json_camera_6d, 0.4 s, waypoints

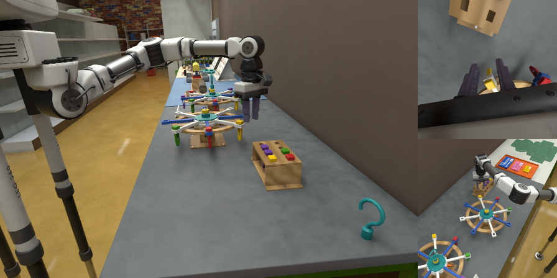R 141 -74 883, 5 93 37, -79 26 -55, 31. Base. Camera 402, -6 -93 -36
{"arm": {"position": [0.141, -0.074, 0.883], "rotation": [0.608, 0.268, -0.748, -0.793, 0.261, -0.551], "gripper": 0.031}, "base": [0.000, 0.000, 0.000]}

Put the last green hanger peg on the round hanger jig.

{"arm": {"position": [0.205, -0.018, 0.782], "rotation": [0.202, 0.344, -0.917, -0.978, 0.127, -0.167], "gripper": 0.031}, "base": [0.000, 0.000, 0.000]}
